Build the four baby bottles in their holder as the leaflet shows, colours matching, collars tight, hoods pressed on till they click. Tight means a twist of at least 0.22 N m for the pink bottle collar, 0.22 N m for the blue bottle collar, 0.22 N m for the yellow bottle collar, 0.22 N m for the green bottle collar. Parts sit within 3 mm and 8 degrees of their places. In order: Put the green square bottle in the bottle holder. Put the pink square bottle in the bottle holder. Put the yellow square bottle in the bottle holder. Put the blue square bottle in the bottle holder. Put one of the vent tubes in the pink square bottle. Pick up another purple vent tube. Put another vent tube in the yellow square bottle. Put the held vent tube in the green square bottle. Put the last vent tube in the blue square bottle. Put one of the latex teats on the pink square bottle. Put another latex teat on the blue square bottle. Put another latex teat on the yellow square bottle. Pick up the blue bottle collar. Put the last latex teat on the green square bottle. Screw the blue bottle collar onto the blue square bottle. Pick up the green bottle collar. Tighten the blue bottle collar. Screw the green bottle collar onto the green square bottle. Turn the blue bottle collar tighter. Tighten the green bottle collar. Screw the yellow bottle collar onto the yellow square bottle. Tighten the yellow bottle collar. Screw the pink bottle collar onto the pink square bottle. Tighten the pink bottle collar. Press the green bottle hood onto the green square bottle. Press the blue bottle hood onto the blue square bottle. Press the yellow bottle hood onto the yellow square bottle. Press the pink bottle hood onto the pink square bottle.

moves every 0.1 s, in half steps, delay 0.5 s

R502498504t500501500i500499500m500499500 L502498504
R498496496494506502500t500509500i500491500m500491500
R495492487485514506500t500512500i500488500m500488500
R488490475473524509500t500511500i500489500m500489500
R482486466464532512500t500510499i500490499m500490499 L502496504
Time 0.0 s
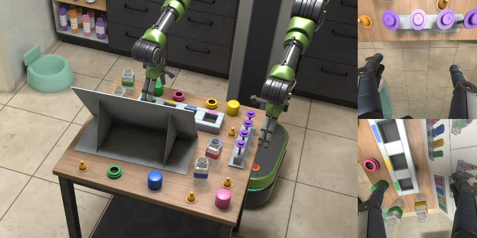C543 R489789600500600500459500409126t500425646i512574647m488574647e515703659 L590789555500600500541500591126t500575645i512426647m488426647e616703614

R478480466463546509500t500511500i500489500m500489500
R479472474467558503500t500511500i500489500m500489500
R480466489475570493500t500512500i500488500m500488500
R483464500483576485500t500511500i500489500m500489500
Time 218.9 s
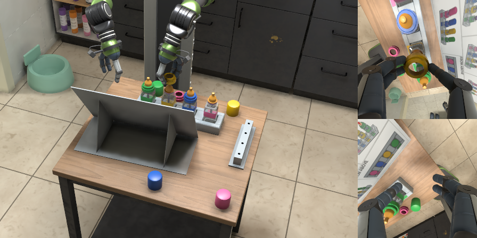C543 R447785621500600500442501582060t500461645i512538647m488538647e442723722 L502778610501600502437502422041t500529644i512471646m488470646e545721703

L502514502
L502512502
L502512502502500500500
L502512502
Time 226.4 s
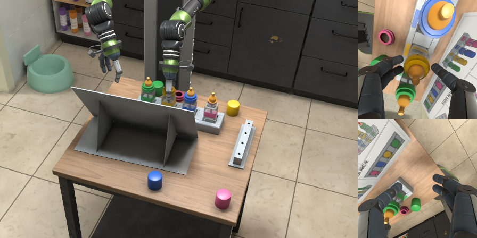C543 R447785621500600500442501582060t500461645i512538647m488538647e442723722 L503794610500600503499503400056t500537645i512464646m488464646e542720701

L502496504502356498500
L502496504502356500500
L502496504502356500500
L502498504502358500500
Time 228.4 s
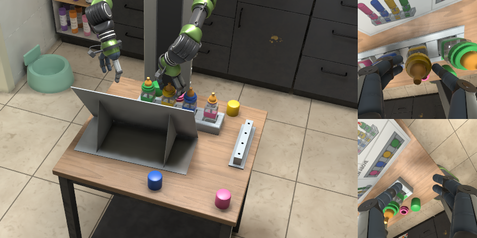C543 R447785621500600500442501582060t500461645i512538647m488538647e442723722 L503794610504600499415503552057t500538645i512464647m488463647e540712680

L498496498494404502500
L498496498494444502500
hold
L500498500498494500500
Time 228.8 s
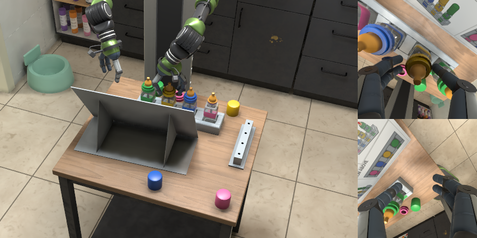C543 R447785621500600500442501582060t500461645i512538647m488538647e442723722 L503794610504600503405504470057t500538645i512464647m488463647e543718694

hold
hold
hold
hold
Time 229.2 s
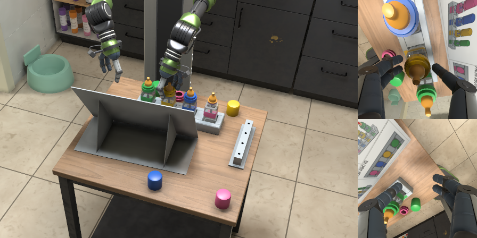C543 R447785621500600500442501582060t500461645i512538647m488538647e442723722 L503794610501600503439503421057t500538645i512464647m488463647e544720701

hold
L502498504
hold
hold
L502500504
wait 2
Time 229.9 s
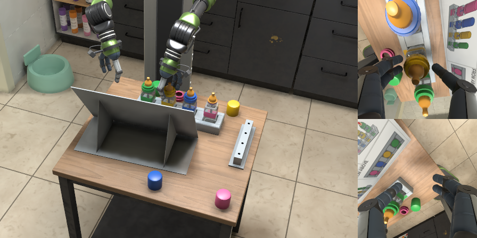C543 R447785621500600500442501582060t500461645i512538647m488538647e442723722 L503794609501600502441502419057t500538645i512464647m488463647e544720701

L500498500t500495501i500505500m500505500
L498496498500502498500
L498496498500504498500t500495500i500505500m500505500
L498498500500512500500t500495500i500505500m500505500
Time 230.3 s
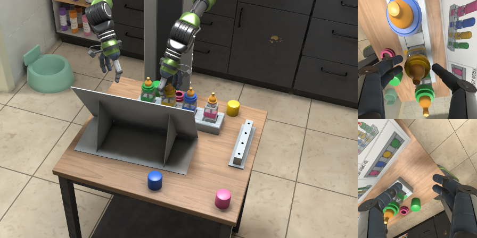C543 R447785621500600500442501582060t500461645i512538647m488538647e442723722 L503794610501600502441502419057t500538645i512464647m488463647e544720702

L500498502500534500500t500494500i500505500m500505500
L500498502502562500500t500498500i500505500m500501500
L500498502502594500500t500495499i500504499m500504499
L500500502500620500500t500486496i500510497m500511497
L500500502500636502500t500476492i500517495m500518495
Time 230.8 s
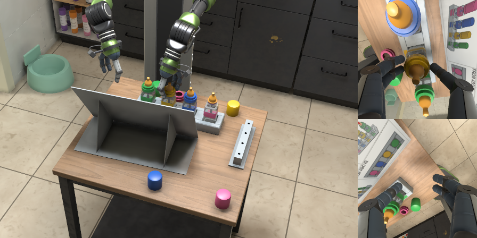C543 R447785621500600500442501582060t500461645i512538647m488538647e442723722 L503794609502600502440502420049t500533646i512468647m488467647e544720701

L498500502500642502500t500475490i500519494m500520494
L500498504502644502500t500475491i500519494m500521494
L500498504502644502500t500476492i500520494
L502498504502644500500
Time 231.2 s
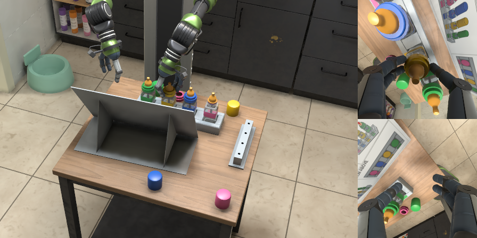C543 R447785621500600500442501582060t500461645i512538647m488538647e442723722 L503794610503600502419504442045t500532646i512471647m488469647e544720698

L502498504502644500500
L502498506502644498500
L502498504502642498500
L504498504502642498500
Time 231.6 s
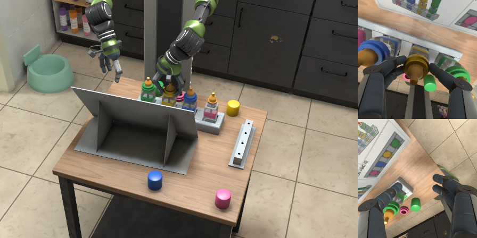C543 R447785621500600500442501582060t500461645i512538647m488538647e442723722 L502794610503600499402504520041t500529644i512472646m488470646e542715687

L504498504502644498500
L504498504502644496500
L504498504500644496500
L504498502500644496500
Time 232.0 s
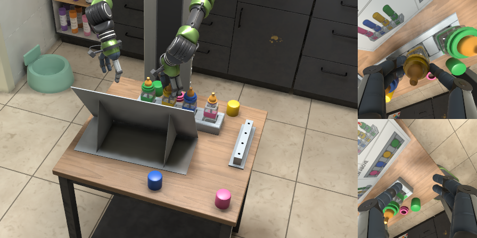C543 R447785621500600500442501582060t500461645i512538647m488538647e442723722 L502794610501600497452503587041t500529644i512472646m488470646e536708673

L504498502500644498500
L504498502500644498500
L504498502500642498500
L502498502498642498500
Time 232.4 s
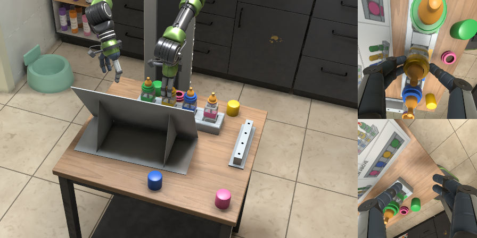C543 R447785621500600500442501582060t500461645i512538647m488538647e442723722 L503794610498600497534503594041t500529644i512472646m488470646e529701667

L502498502498642498500
L502500502498644498500
L502500502498644498500
L502500500498644500500
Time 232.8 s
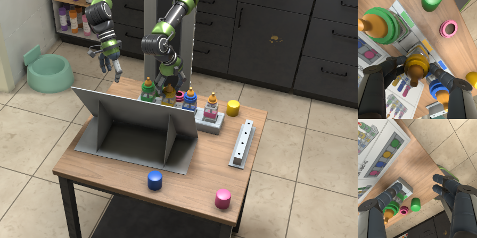C543 R447785621500600500442501582060t500461645i512538647m488538647e442723722 L503794610496600499593504536041t500529644i512472646m488470646e527706675

L502498500496642500500
L500498500496634502500
L500498500496626502500
L500498498496596502500
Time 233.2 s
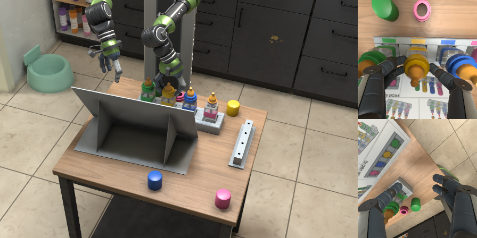C543 R447785621500600500442501582060t500461645i512538647m488538647e442723722 L503794610497600502588504453041t500529644i512472646m488470646e532714688

L498498496496556502500
L498498498
hold
hold
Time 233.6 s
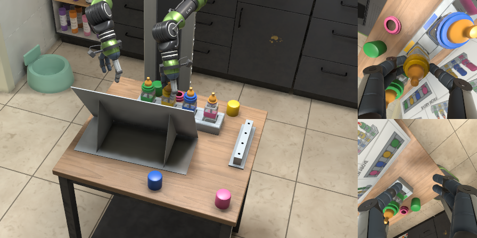C543 R447785621500600500442501582060t500461645i512538647m488538647e442723722 L503795610500600504523504403041t500529644i512472646m488470646e539719699

hold
Lt500478493i500519494m500520494
Lt500489497i500509498m500510498
L500498502498498502500t500501500i500500501m500500501
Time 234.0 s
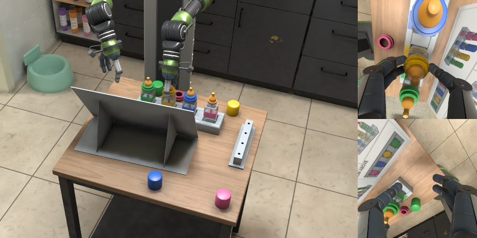C543 R447785621500600500442501582060t500461645i512538647m488538647e442723722 L503795609501600503480503402041t500529644i512472646m488470646e542720701

L500498502498496502500t500501500i500498500m500498500
Lt500502500i500498500m500497500
L500498502500494500500t500503500i500497500m500497500
L500498502500488500500t500506500i500494500m500495500
L500498502500466500500i500494500
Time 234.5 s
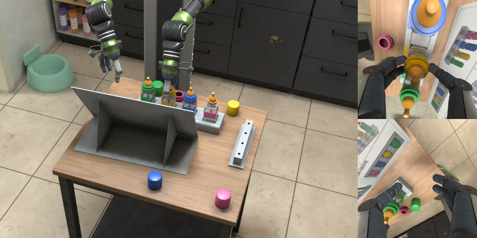C543 R447785621500600500442501582060t500461645i512538647m488538647e442723722 L503795609501600503480503402042t500529645i512471646m488470646e542720701

L502498502500438500500i500496500m500498500
L502496502500406500500t500502501
L502496502500380500500
L500496500498364500500
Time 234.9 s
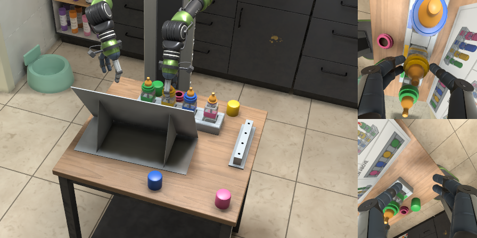C543 R447785621500600500442501582060t500461645i512538647m488538647e442723722 L503795609500600503483503402049t500533645i512468647m488466647e542720702

L502498502498358498500
L502498502500356498500
L502498502500356498500
L502496502502356498500
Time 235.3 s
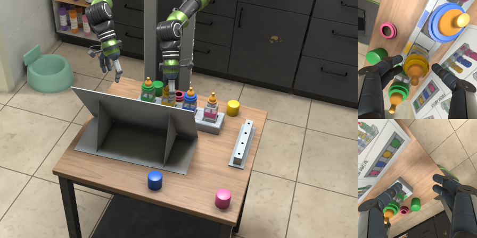C543 R447785621500600500442501582060t500461645i512538647m488538647e442723722 L503794610499600503522504403057t500537645i512464647m488463647e540720700

L502496504502356498500
L502496506502356500500
L502496506502364500500
L502496506504404500500
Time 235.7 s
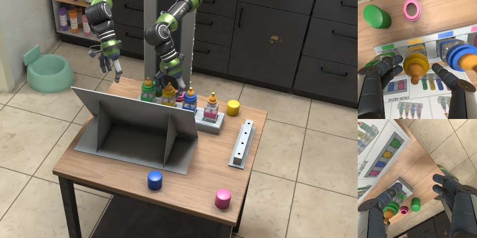C543 R447785621500600500442501582060t500461645i512538647m488538647e442723722 L503794609496600501587503452058t500538646i512463647m488463647e533716691

L502496506504450500500
hold
hold
hold
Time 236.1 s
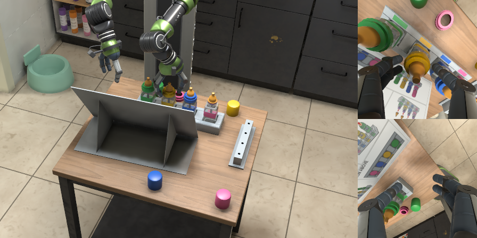C543 R447785621500600500442501582060t500461645i512538647m488538647e442723722 L503794609497600497594503535058t500538646i512463647m488463647e527708677

L500500502t500496500i500504500m500504500
L502502502500502502500t500495500i500505500m500505500
L502502502500506502500t500495500i500505500m500505500
L502500502500512502500t500495500i500505500m500505500
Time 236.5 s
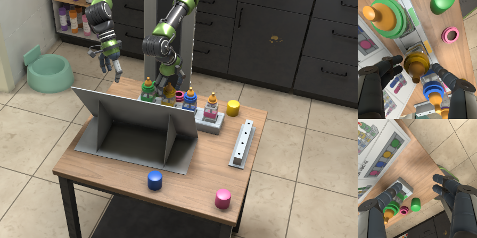C543 R447785621500600500442501582060t500461645i512538647m488538647e442723722 L503794610499600498578502562058t500538646i512463647m488463647e526703671

L502498502500534500500t500495500i500505500m500505500
L502498502500558500500t500498500i500501500m500505500
L500498502500582500500t500495499i500504499m500503499
L500498502498598500500t500486496i500511497m500510497
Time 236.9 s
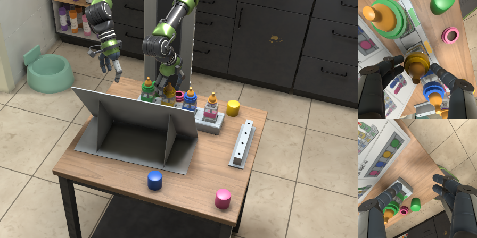C543 R447785621500600500442501582060t500461645i512538647m488538647e442723722 L503794610498600498579503562051t500534646i512467647m488467647e526703671

L502498502498604500500t500477492i500519495m500517495
L502498502498604498500t500474491i500521494m500519495
L502498502498584498500m500519495
L502498502498562498500
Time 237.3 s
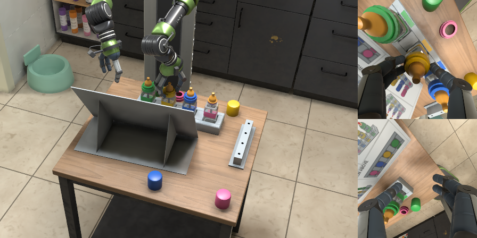C543 R447785621500600500442501582060t500461645i512538647m488538647e442723722 L503795610497600499591503542046t500532646i512469647m488470647e526704673

L502500502498546500500i500522494
L502500500498540500500
L502500500500538500500
L502498502500538500500
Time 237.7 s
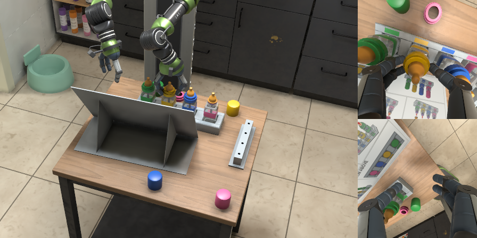C543 R447785621500600500442501582060t500461645i512538647m488538647e442723722 L503795610497600501598503483042t500529645i512470647m488471646e529711682

L502498502498538500500
L502498502498540500500
L502498502498540498500
L502498502498540498500
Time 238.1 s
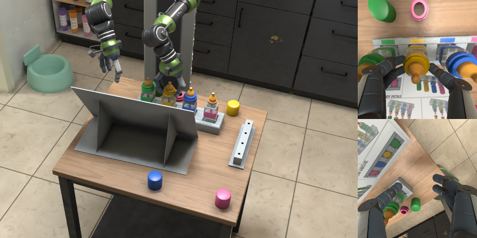C543 R447785621500600500442501582060t500461645i512538647m488538647e442723722 L503795609497600501589503455042t500529645i512469647m488471646e531714688

L502498502498538500500
L502498500500538500500
L502498500500538500500
L502498500498540500500
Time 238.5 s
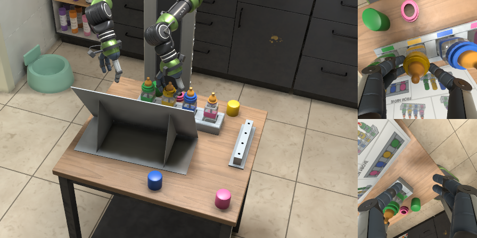C543 R447785621500600500442501582060t500461645i512538647m488538647e442723722 L503795609497600502577503436042t500529645i512469647m488471646e534716691

L502498502498540500500
L502498502498538500500
L502500502498532500500
L502500502498524500500
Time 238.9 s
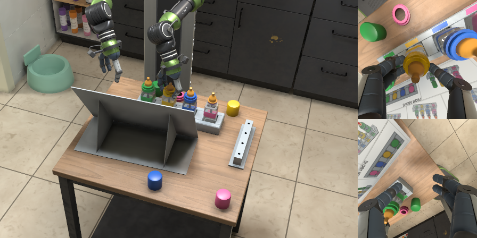C543 R447785621500600500442501582060t500461645i512538647m488538647e442723722 L503795609498600503560503420042t500529645i512469647m488471646e536717694

L502500502498518500500
L502498502500500500500
hold
hold
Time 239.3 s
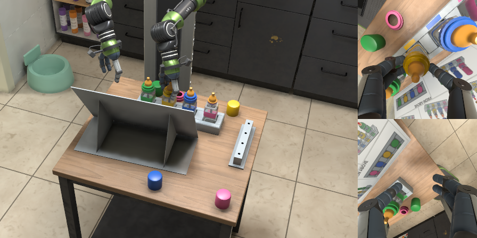C543 R447785621500600500442501582060t500461645i512538647m488538647e442723722 L503795609498600503541503409041t500529645i512469647m488471646e538718697

hold
hold
L502498502500510500500
L502498502500518500500
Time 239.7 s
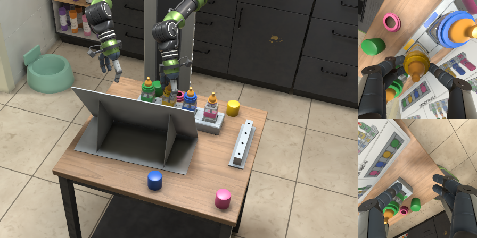C543 R447785621500600500442501582060t500461645i512538647m488538647e442723722 L502795609498600502536503407041t500529645i512469647m488472646e539719698

L502498502500524500500
L502498502498524500500
L502498502498518500500
hold
L504500502500506500500
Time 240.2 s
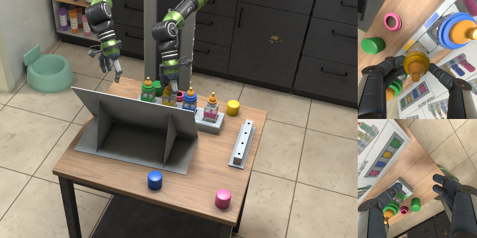C543 R447785621500600500442501582060t500461645i512538647m488538647e442723722 L502795609498600503536503407041t500528645i512469647m488472646e539719698

hold
hold
L502498502500500500500
hold
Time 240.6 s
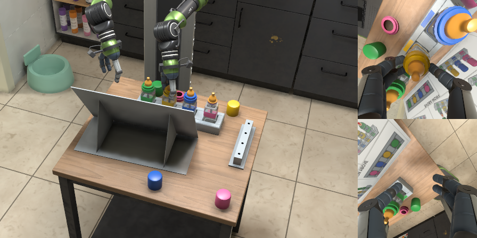C543 R447785621500600500442501582060t500461645i512538647m488538647e442723722 L502795609499600503525503403041t500528645i512469647m488473646e540719699

hold
hold
L502498502500504500500t500481494i500520495m500515496
L502498502500508500500t500492498i500508498m500506498
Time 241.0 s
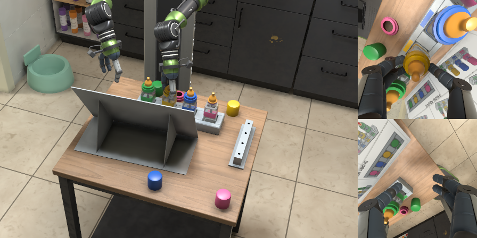C543 R447785621500600500442501582060t500461645i512538647m488538647e442723722 L502795609498600503524503403041t500528645i512469647m488473646e540719699

L502498502500506500500t500501500i500499500m500499500
Lt500502500i500498500m500498500
Lt500503500i500498500m500497500
L502494502t500504500i500497500m500496500
L502472502t500510500i500491500m500489500
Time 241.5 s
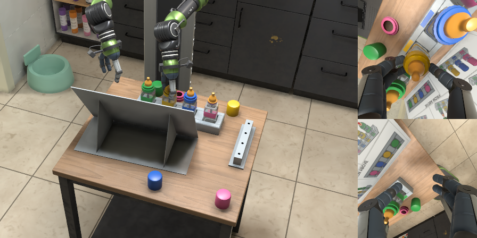C543 R447785621500600500442501582060t500461645i512538647m488538647e442723722 L502795609499600503524503403041t500529645i512469647m488473646e540719699

L502446504i500493500
L503412510t500507501
L507394522i500499500
L523416557498500500500
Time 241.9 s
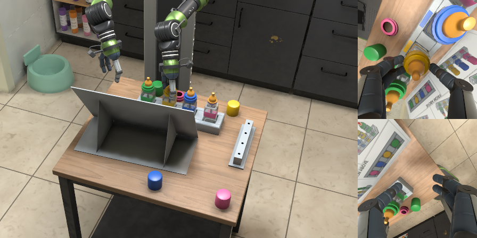C543 R447785621500600500442501582060t500461645i512538647m488538647e442723722 L503794609499600503522503403047t500532645i512466647m488470646e540719699

L540458592
L547516609
L546558605498500498500
L537596586
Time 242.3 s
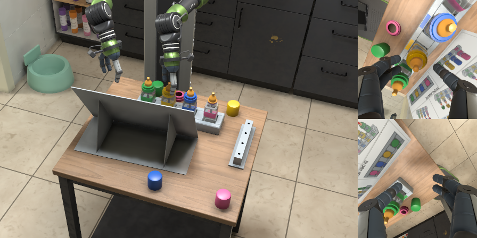C543 R447785621500600500442501582060t500461645i512538647m488538647e442723722 L503784610499600503522503402064t500541645i512460647m488460646e541720701

L528618562
L516626539498498498500
L509622523
L505600514
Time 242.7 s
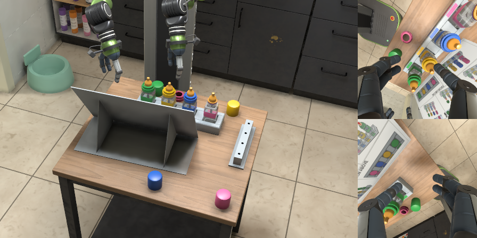C543 R447785621500600500442501582060t500461645i512538647m488538647e442723722 L509779624498600501522502402065t500542646i512459647m488460646e548723714

L502576508
L500544506
hold
hold
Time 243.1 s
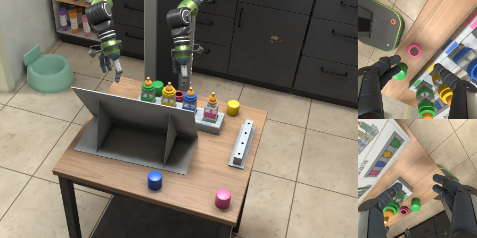C543 R448785621500600500442501582060t500461645i512538647m488538647e442723722 L514799634500600500523500403065t500542646i512459647m488460646e553723723

hold
L498516502
L496534504
L496544504
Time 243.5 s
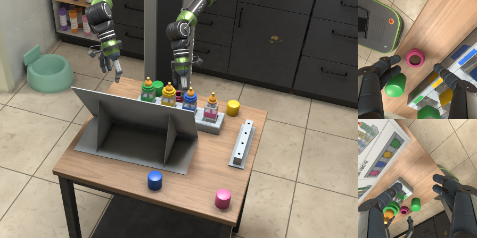C543 R447785621500600500442501582060t500461645i512538647m488538647e442723722 L514811635500600500523500403065t500542646i512459647m488460646e552723721

L498542502
L500534502
L500524502
L500514502
